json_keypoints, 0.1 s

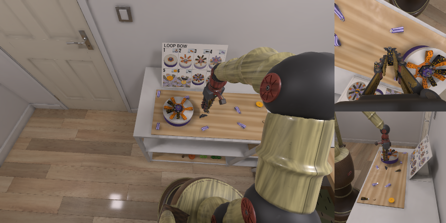R 550 153 120, 1 -1 -100, -68 74 -1, 17. Base. Camera 40 216 850, 47 17 -86, 34 -94 0
{"arm": {"points": [549.3, 153.6, 240.1, 562.8, 139.3, 120.3, 537.6, 166.6, 119.9]}, "base": [0.0, 0.0, 0.000]}

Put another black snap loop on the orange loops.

{"arm": {"points": [553.6, 205.0, 258.4, 563.0, 192.2, 138.4, 544.9, 218.0, 138.3]}, "base": [-0.1, 0.0, 0.000]}
